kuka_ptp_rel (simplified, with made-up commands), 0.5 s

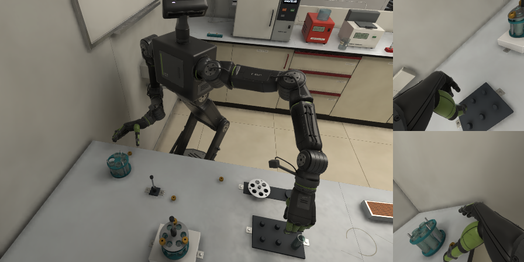R joints -5 9 -53 115 -67 -65 136, 413 -6 57, 79 48 -37, 56 -81 16, 96, tips 15 -12 123, 21 106 124, 4 106 125, -13 107 122, -28 104 102. L joints 47 107 -73 70 123 -36 -21, 299 752 134, 1 0 -100, -90 -44 -1, 19, tips 15 -23 125, 15 -71 125, 6 -43 74, -10 -40 66, -22 -39 60. Torso joints 450. Base. Camera 726 740 824, -54 -49 -69, -68 73 1

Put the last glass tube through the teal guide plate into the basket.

R: PTP_REL {A1 -0.03, A2 0.07, A3 0.03, A4 0.07, A5 0.03, A6 0.02, A7 0.03}
L: PTP_REL {A1 -0.81, A2 -5.68, A3 -0.77, A4 -13.90, A5 0.80, A6 -0.88, A7 2.05}
